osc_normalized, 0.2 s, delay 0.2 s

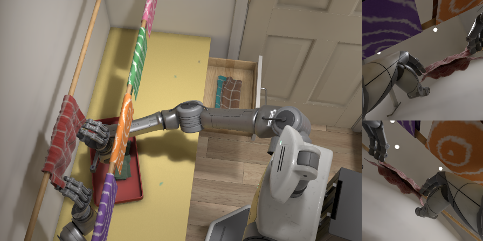R 734 19 1212, 66 15 74, -74 -3 67, 44, tips 14 21 134, 25 81 135, 6 81 135, -11 82 132. L 700 196 1215, 67 -7 74, 74 5 -67, 44, tips 14 -21 134, 25 -80 135, 6 -80 135, -12 -81 132. Base. Camera 213 495 2441, 16 -44 -88, -94 -34 0

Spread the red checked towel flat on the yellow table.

[0.011, 0.001, 0.067, 0.000, 0.000, 0.000, 0.15, 0.000, 0.000, 0.000, 0.000, 0.000, 0.000, 0.000, 0.000, 0.000, 0.000, 0.000, 0.000, 0.010, 0.005, 0.071, 0.000, 0.000, 0.000, 0.16, 0.000, 0.000, 0.000, 0.000, 0.000, 0.000, 0.000, 0.000, 0.000, 0.000, 0.000, 0.000, 0.000, 0.000, 0.000]
